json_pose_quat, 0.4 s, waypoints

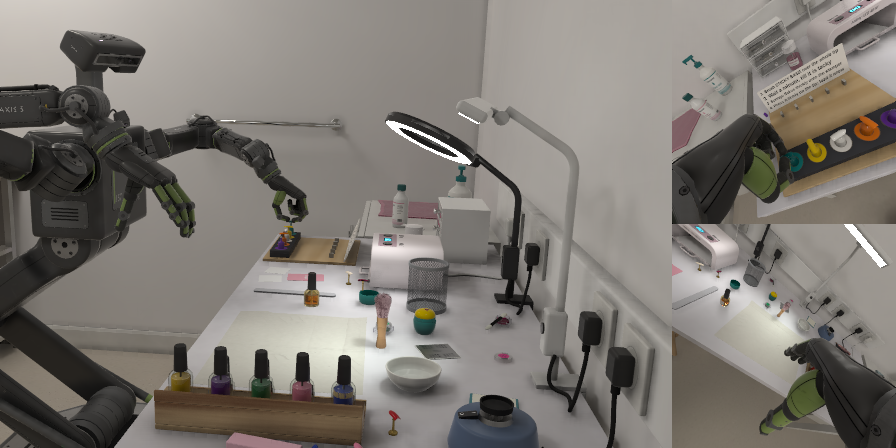R 342 -477 204, 0 0 -100, 100 0 0, 96, tips 15 -12 123, 21 106 124, 4 106 125, -13 107 122, -28 104 102. L 455 286 54, 3 -14 -99, -100 -10 -2, 0, tips 17 -36 106, 19 -54 108, 6 -43 70, -10 -41 62, -22 -40 56. Base. Camera 741 -1560 455, -9 97 -21, 100 9 3
{"right": {"position": [0.342, -0.477, 0.204], "rotation": [0.001, -0.707, -0.707, -0.001], "gripper": 0.096, "thumb": [0.015, -0.012, 0.123], "index": [0.021, 0.106, 0.124], "middle": [0.004, 0.106, 0.125], "ring": [-0.013, 0.107, 0.122], "little": [-0.028, 0.104, 0.102]}, "left": {"position": [0.455, 0.286, 0.054], "rotation": [0.044, 0.738, -0.671, 0.060], "gripper": 0.000, "thumb": [0.017, -0.036, 0.106], "index": [0.019, -0.054, 0.108], "middle": [0.006, -0.043, 0.070], "ring": [-0.010, -0.041, 0.062], "little": [-0.022, -0.040, 0.056]}, "base": [0.000, 0.000, 0.000]}

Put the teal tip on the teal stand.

{"left": {"position": [0.456, 0.286, 0.049], "thumb": [0.018, -0.037, 0.105], "index": [0.019, -0.052, 0.107], "middle": [0.006, -0.044, 0.070], "little": [-0.021, -0.040, 0.056]}}
